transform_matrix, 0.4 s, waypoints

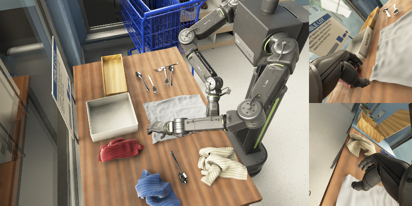R 323 195 864, -2 3 -100, 34 94 2, 44, tips 12 11 104, 18 68 105, 3 68 105, -10 68 102, -23 70 92. L 630 195 868, 21 -9 -97, -63 75 -21, 44, tips 12 -11 105, 18 -68 106, 3 -68 105, -10 -68 102, -23 -69 92. Base. Camera 789 919 1906, -14 -66 -74, -97 24 -3
right matrix: -0.941 0.337 -0.024 0.323 0.337 0.941 0.028 0.195 0.032 0.018 -0.999 0.864; gripper: 0.044; thumb: 0.012 0.011 0.104; index: 0.018 0.068 0.105; middle: 0.003 0.068 0.105; ring: -0.010 0.068 0.102; little: -0.023 0.070 0.092
left matrix: -0.745 -0.631 0.215 0.630 -0.659 0.747 -0.090 0.195 -0.104 -0.208 -0.973 0.868; gripper: 0.044; thumb: 0.012 -0.011 0.105; index: 0.018 -0.068 0.106; middle: 0.003 -0.068 0.105; ring: -0.010 -0.068 0.102; little: -0.023 -0.069 0.092
base: 0.000 0.000 0.000

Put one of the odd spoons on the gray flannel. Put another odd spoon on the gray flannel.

right matrix: -0.724 0.690 0.002 0.405 0.690 0.724 0.000 0.067 -0.002 0.002 -1.000 0.898; thumb: 0.012 0.012 0.105
left matrix: -0.520 -0.851 0.070 0.611 -0.854 0.518 -0.041 0.247 -0.002 -0.081 -0.997 0.896; index: 0.018 -0.068 0.105; middle: 0.003 -0.068 0.106; little: -0.023 -0.070 0.092
